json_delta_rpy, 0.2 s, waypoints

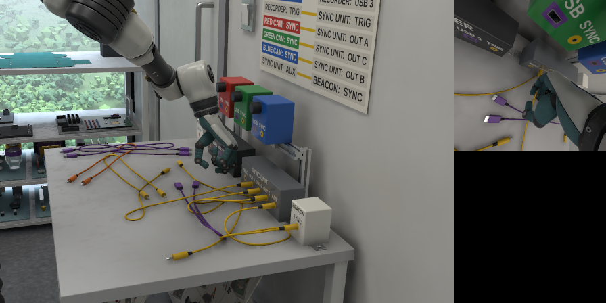R 194 -659 53, -25 28 -93, 11 -94 -32, 7, tips 18 31 106, 18 63 108, 6 43 74, -10 40 66, -22 39 60. Base. Camera -955 -890 494, 94 16 -31, 17 -98 3

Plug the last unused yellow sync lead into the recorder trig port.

{"arm": {"position": {"x": 1.9, "y": 11.7, "z": -0.2}, "rotation": {"roll": 8.4, "pitch": -0.6, "yaw": 15.4}, "thumb": {"thumb_x": 0.1, "thumb_y": 0.4, "thumb_z": 0.4}, "index": {"index_x": 0.0, "index_y": -0.9, "index_z": -0.3}, "middle": {"middle_x": 0.0, "middle_y": 0.1, "middle_z": 0.1}, "ring": {"ring_x": 0.0, "ring_y": -0.1, "ring_z": 0.0}, "little": {"little_x": 0.4, "little_y": 0.5, "little_z": -0.3}}}
